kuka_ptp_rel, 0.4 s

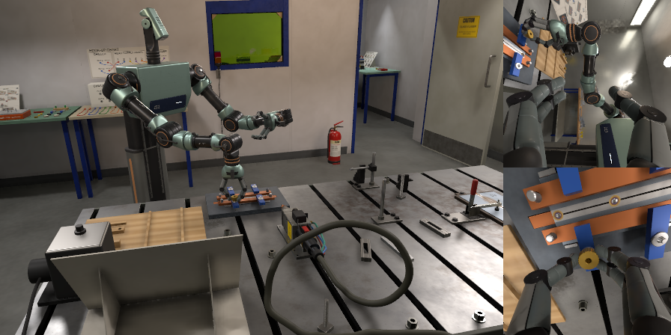R joints 46 -12 48 -8 -95 -31, 633 -125 67, 0 0 -100, 78 62 0, 20, tips 0 -18 145, 12 18 146, -12 18 146. L joints 30 19 74 107 -99 100, 546 145 295, -6 -100 -4, -7 -3 100, 64, tips 0 41 146, 12 -40 147, -12 -40 147. Torso joints 774. Base. Camera 1572 -1182 707, -58 74 -34, 79 61 -4

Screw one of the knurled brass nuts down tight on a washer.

R: PTP_REL {A1 -0.07, A2 -0.24, A3 0.04, A4 -0.33, A5 -0.09, A6 48.73}
R: GRIP(4.8)
L: GRIP(63.9)
